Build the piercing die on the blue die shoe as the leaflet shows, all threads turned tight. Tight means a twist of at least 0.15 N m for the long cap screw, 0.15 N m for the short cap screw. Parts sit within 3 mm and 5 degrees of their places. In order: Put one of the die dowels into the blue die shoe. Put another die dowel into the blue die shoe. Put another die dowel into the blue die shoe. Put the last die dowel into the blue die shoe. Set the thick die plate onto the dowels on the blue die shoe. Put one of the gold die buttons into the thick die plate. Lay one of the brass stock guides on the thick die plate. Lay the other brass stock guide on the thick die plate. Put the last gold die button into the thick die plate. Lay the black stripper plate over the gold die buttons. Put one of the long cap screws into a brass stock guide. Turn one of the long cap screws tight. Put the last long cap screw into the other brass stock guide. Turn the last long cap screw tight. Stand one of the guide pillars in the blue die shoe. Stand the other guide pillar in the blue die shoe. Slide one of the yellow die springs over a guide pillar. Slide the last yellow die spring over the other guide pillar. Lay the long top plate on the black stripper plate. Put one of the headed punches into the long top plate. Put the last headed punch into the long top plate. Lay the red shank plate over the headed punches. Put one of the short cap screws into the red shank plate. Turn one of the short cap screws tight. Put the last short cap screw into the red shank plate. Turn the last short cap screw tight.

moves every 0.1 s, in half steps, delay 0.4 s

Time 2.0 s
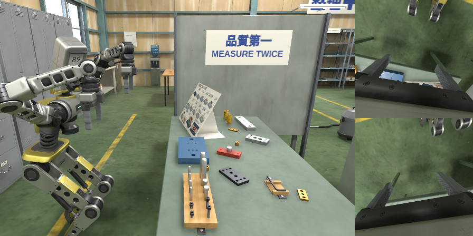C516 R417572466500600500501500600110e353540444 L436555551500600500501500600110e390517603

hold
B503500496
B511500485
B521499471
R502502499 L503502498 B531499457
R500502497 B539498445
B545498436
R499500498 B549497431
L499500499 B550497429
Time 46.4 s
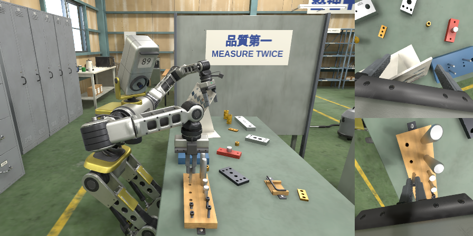C516 R510602432500600500600500497009e445557404 L550576566525595484448500415110e498542634

R503498600e553464537
R505500602
R505500602
R503504600
R503506595e555474556
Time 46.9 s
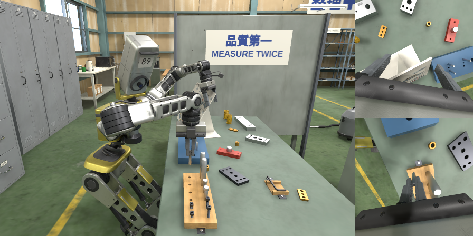C516 R512600460500600499600500497009e458547411 L550576566525595484448500415110e498542634

R503508586e548476557
R503508576e542482552
R504508564e535488545
R504508552
R502506542
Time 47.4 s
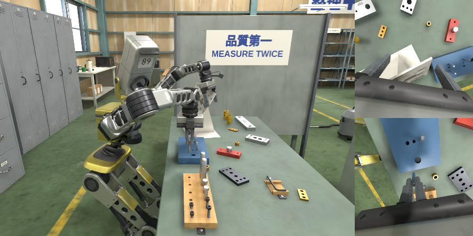C516 R513601486500600499600500497009e474539426 L550576566525595484448500415110e498542634

R502504534
R501504525
R499504518
R500502508
hold
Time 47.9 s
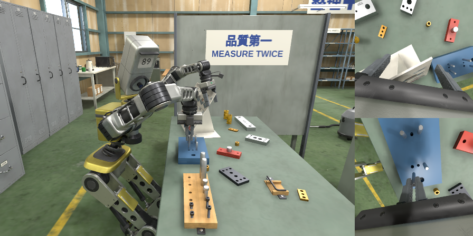C516 R513603500500600500600500497009e482537436 L550576566525595484448500415110e498542634

R500500500
R500500500
hold
R500504500499500501500
R500510500
R500512500
R500512500
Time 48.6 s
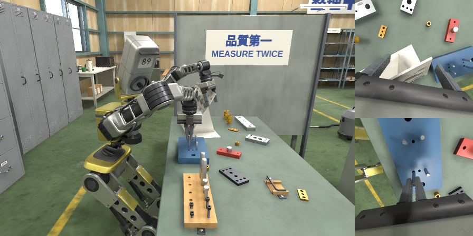C516 R514604503500600500600500497009e483537438 L550576566525595484448500415110e498542634

R500510500
R500510500
R500512500
R500512500
R500512500
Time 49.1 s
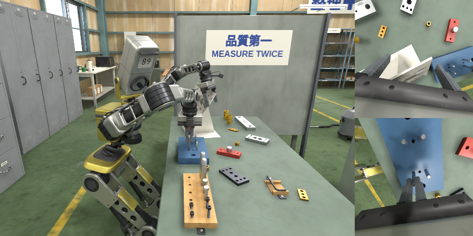C516 R514607503500600499600500497009e484538439 L550576566525595484448500415110e498542634

R500510500
R500510500
R500512500
R500512500
R500508500
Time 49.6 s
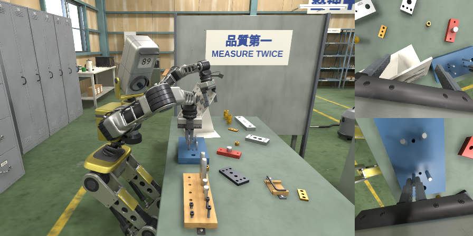C516 R513610503500600499600500497009e485540439 L550576566525595484448500415110e498542634

hold
hold
R500500500499500501514 L504480493
R500498500 L509456487
R500490500 L512440481
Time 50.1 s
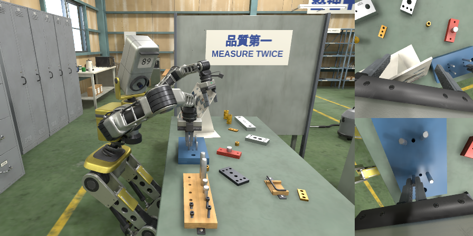C516 R513612503500600499600500497009e486540439 L550576566525595484448500415110e498542634

R500478500 L513430480
R500466500 L516418474
R500458500e486480501 L514414467
R500460500e486480501 L500436459
R500466500 L481466461
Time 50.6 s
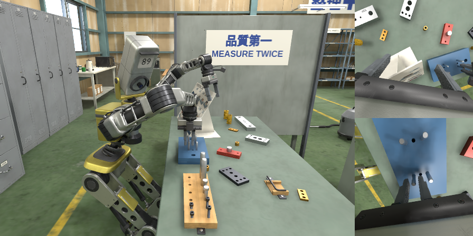C516 R514610503499600499600501497023e485540439 L553564563525595484448500415110e500536627

R500472500 L464500483
R500476500 L454524506
R499486501 L455530516
R500496500 L467526513
L480516507
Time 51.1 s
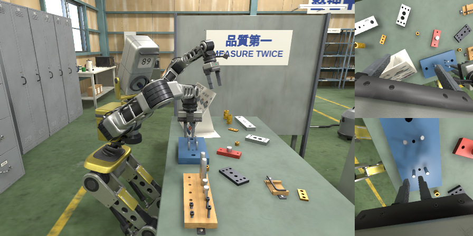C516 R513600503499600499600501497023e483536439 L550551554525596485448500415110e501528618

hold
hold
hold
B499500501
B499500506
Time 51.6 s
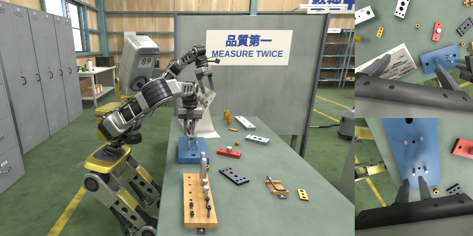C516 R513598503499600499600501497023e482535439 L543556557526595484448500415110e498531625

B500500513
B500500519
B500500525
L499500501 B500500532
R501500501 B500500538
B500500544
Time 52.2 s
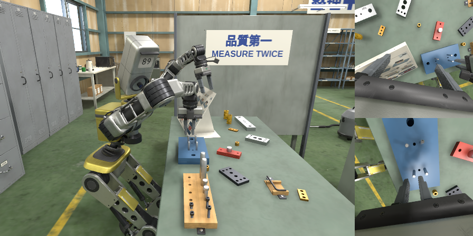C516 R514598506499600499600501501023e485535441 L541556561526595485451500413110e494531627

R498500501 B500500550
B500500555
L500500503 B500500559
B500500563
B500500568
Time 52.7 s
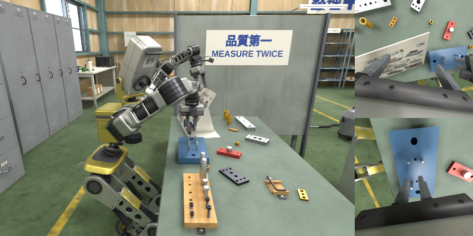C516 R517598519499600499599501516023e498535450 L535556577528595489465500406110e479531636

B500500572
R501500502500498500500 B500500575
L500500500500498500500 B500500577
B500500579
B500500581
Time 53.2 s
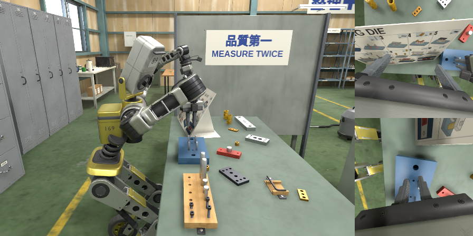C516 R517598540500600499592501540023e516535469 L520556602530595497489500401110e451532644

B500500583
B500500583
B500500583
B500500583
B500500582
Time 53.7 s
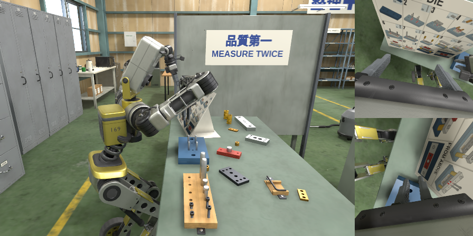C516 R511598565500600498574501567023e531535498 L495556625529595506521500402110e416531644

B500500581
B500500579
B500500576
B500500573
B500500569
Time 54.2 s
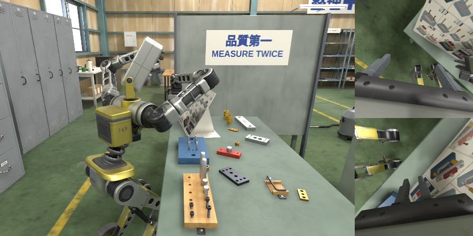C516 R496598588501600498550501587023e537535530 L462556639526595515550500414110e381531633

B500500565
B500500561
B500500557
R501500498 B500500552
B500500547
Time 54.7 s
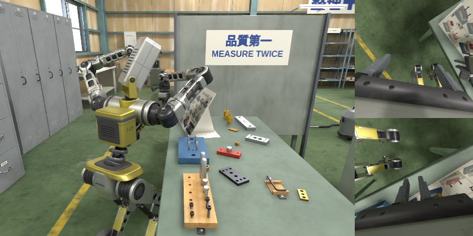C516 R478598603501600499524501597023e533535558 L431556643521595521572500431110e355531615

B500500541
L503500500 B500500535
B500500528
B500500522
B500500516
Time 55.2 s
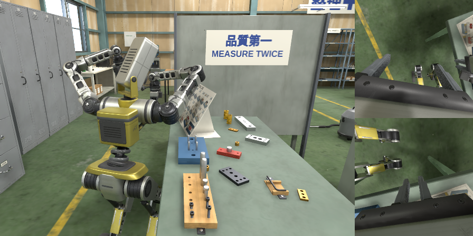C516 R463598610501600499505501600023e526535577 L410556641517595525584500446110e341531598

R503500500501502501500 L501500501499502501500 B500500509
Le504494496
R500500500500500500500
hold
hold
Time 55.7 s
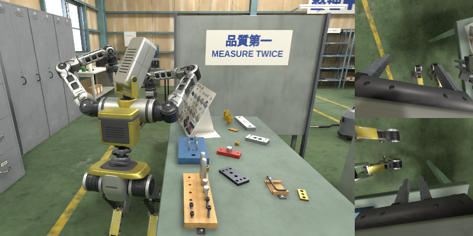C516 R457598612501600499498501600023e523535584 L402556639514596526588500452110e336531591

hold
R500498500
R500494500e500494500 L500494500e500494500
R500484500e500484500 L500484500e500484500
R500474500e500472500 L500474500e500472500
R500466500e500464500 L500464500e500464500
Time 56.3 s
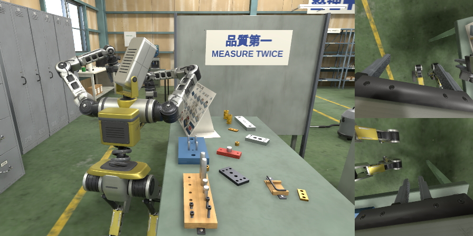C516 R457598612501600499498501600023e523535584 L402556639514596525588500452110e337531590

R500458500e500460500 L500456500e501460501
R500450500e500458497 L500450500e503456500
R500450500e500458497 L500452500e503456500
R500456500e500460500 L500458500e500458500
R500460500e500460500 L500462500e500460500
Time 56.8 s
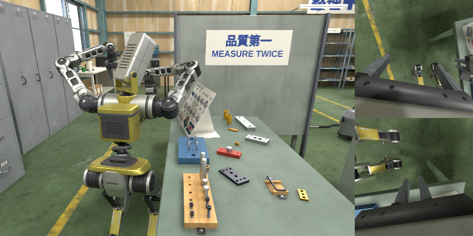C516 R457590612501600499498501600023e523527584 L402548639514596526588500452110e337523590

R500462500e500460500 L500460500e500460500
R500460500e500460500 L500458500e500460500
R500460500e500460500 L500460500e500460500
R500462500e500460500 L500464500e499462501
R500462500e500460500 L500462500e500460500
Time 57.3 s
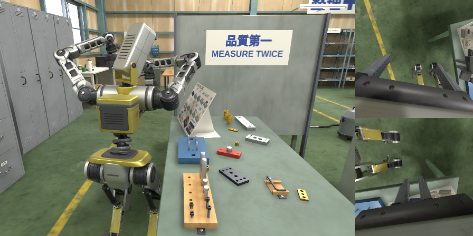C516 R457577612501600499498501600023e523516583 L402536639514596526588500452110e337511590

R500462500e500460500 L500462500e500460500
R500460500e500460500 L500458500e500460500
R500458500e500460500 L500458500e500460500
R500460500e500460500 L500462500e500460500
R500462500e500460500 L500462500e500460500
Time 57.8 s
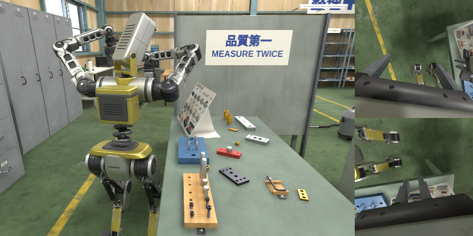C516 R457566612501600499498501600023e523505583 L402525639514596526588500452110e337500590

R500462500e500460500 L500460500e500460500
R500458500e500460500 L500458500e500460500
R500458500e500460500 L500458500e500460500
R500462500e500460500 L500462500e500460500
R500462500e500460500 L500462500e500460500
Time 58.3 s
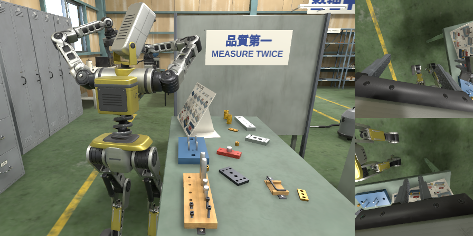C516 R457555612501600499498501600023e523494583 L402514639514596525588500452110e337489590

R500460500e500460500 L500460500e500460500
R499464501e500462503 L500464500e497462500
R499474501e500466503 L500474500e494466500
R500486500e500478503 L500486500e497478500
hold
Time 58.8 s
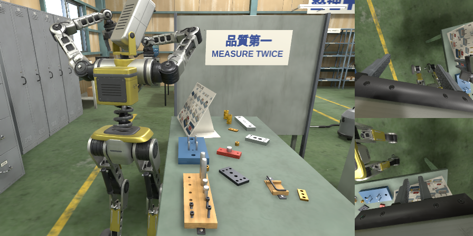C516 R457544612501600499498501600023e523483583 L402502639514596526588500452110e337478590

hold
hold
hold
hold
R521502490500502500540
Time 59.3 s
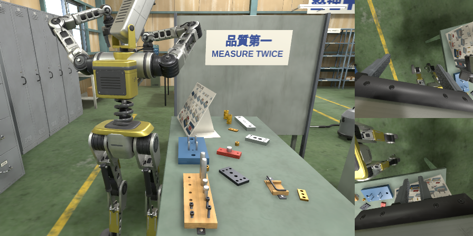C516 R457540612501600499498501600023e523478584 L402499639514596525588500452110e337473590

R544504482500504500540
R561506473500508500540
R571508469500508500526
R583510465500510500500e572516442
R591510460500510500500e576520429
R593510458500510500500e575532422
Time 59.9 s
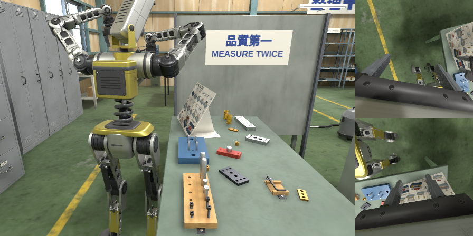C516 R465541608501600499501501600064e530479579 L402499639514596526588500452110e337473590

R596512458499510499500e571542418
R596512458499510499500e565550412
R596510458499512499500e558556408
R598510456499512499500
R598512459499510499500
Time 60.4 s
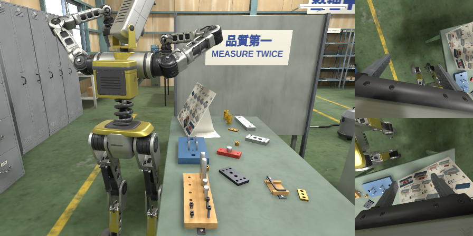C516 R490544597500600500511500599082e551487559 L402499639514596525588500452110e337473590

R598512459500510497500
R598512459500512497500
R598510456499512499500
R595510459499510499500
R578508468499508499500
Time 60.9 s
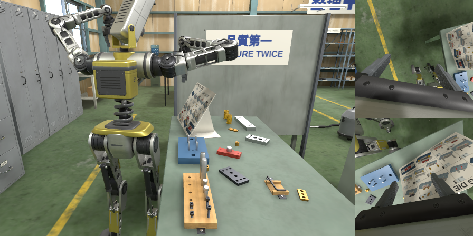C516 R516548586500600500521500598082e563507533 L402499639514596525588500452110e337473590

R559506475499506499500
R552504479500506497500
R557506477501506499500e487512456
R574508469500508500500e482500448
R589512462499510499500e479502442
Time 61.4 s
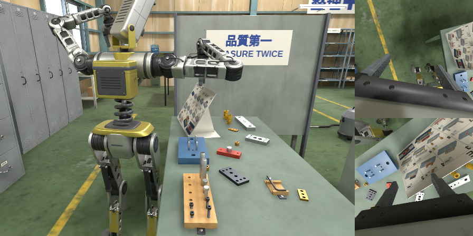C516 R538550575500600500529500596082e562526515 L402499639514596525588500452110e337473590

R595518459499512499500e477500443
R593528460499512499500e479490450
R588542463501510499500e477478452
R581556468501510499500e479476459
R572570473501510499500e484484473
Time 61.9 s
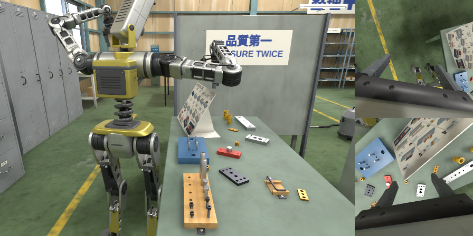C516 R559554566500600499537501593082e557528500 L402499639514596526588500452110e337473590

R566580479501512499500
R564584479500512500500
R561584479500510500500
R559586480501510499500
R559586480501510499500e508506514
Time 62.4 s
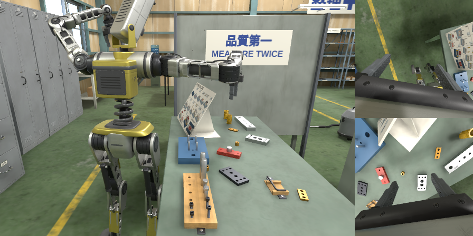C516 R581570557500600500547500588082e553523491 L402499639514596526588500452110e337473590

R559584480501510499500e514510525
R557580483501512499500e517510531
R551574486501510499500
R545566486501508499500
R540556489500508500500
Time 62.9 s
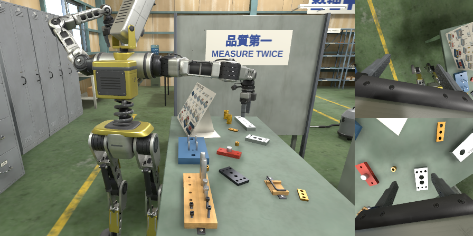C516 R597593551499600500555501583082e555524495 L402499639514596526588500452110e337473590

R533546490500506500500
R527536493501504499500
R520526494
R508512497
R503502500499502499500
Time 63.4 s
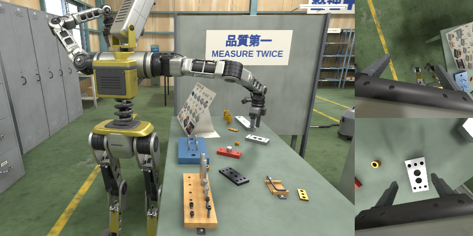C516 R609610547499600500562501579082e559524505 L402499639514596526588500452110e337473590

R500500500
R500500500500500500500
hold
hold
R501520501
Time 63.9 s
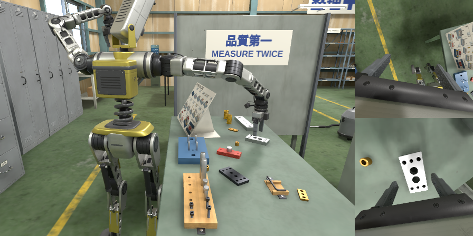C516 R612613546500600500563500578082e561524508 L402499639514596526588500452110e337472590

R501540501
R501542501
R503534503
R501528501
R500522500
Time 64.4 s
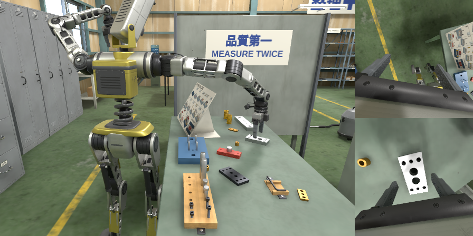C516 R612618546500600500563500578082e562524512 L402499639514596526588500452110e337472590

R501512501
R501504501
hold
hold
R500500500500498500460
